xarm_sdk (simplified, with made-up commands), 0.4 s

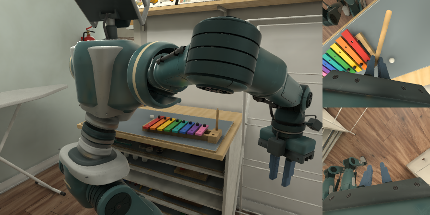R 189 -499 125, 0 0 -100, -21 -98 0, 23. L 352 265 137, 9 -4 -100, 41 91 1, 10. Base. Camera -348 -666 460, 63 72 -29, 75 -66 -2
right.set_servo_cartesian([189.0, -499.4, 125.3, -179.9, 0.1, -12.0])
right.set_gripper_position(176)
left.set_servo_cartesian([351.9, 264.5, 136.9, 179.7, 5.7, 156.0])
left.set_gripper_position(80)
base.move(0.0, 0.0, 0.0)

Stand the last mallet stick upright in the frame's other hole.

right.set_servo_cartesian([189.0, -499.1, 125.1, -179.9, 0.1, -12.0])
left.set_servo_cartesian([365.6, 212.6, 148.6, 180.0, 15.4, 122.2])
left.set_gripper_position(2)
base.move(-0.1, 0.0, 0.0)
